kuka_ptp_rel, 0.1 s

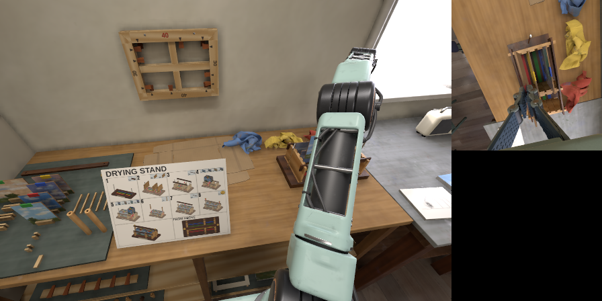R joints 28 55 -21 43 15 81 48, 570 -402 274, 0 -6 -100, 100 0 0, 3. Torso joints 453. Base. Camera 3 122 746, 74 -11 -67, -15 -99 0

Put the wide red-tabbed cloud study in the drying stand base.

PTP_REL {A1 0.06, A2 0.32, A3 0.06, A4 0.19, A5 0.04, A6 -0.48, A7 -0.07}
GRIP(0.0)
